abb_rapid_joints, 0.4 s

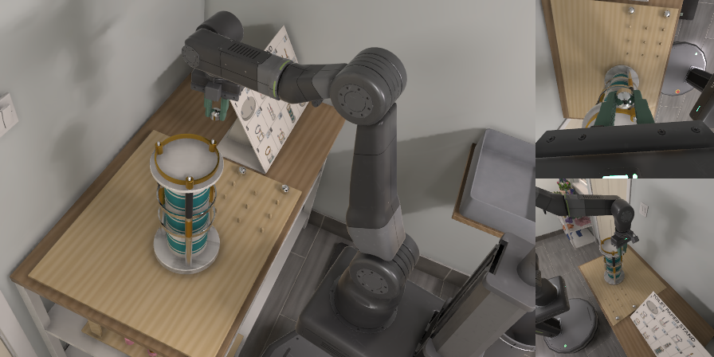R joints 1 28 71 0 81 -110, 567 -73 1173, 1 0 -100, -95 -32 -1, 25. Torso joints 515. Base. Camera 39 702 2066, 27 -58 -76, -83 -54 11
MoveAbsJ [0.9,27.7,70.7,-0.1,81.1,-109.5], vmax, fine, tool0;
g_MoveTo 25.2;
Set_torso [514.9];
Set_base [0.0,0.0,0.0];

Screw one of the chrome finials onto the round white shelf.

MoveAbsJ [-7.8,22.3,72.7,-0.1,84.5,-134.4], vmax, fine, tool0;
g_MoveTo 0.0;
Set_base [-0.1,0.1,0.0];
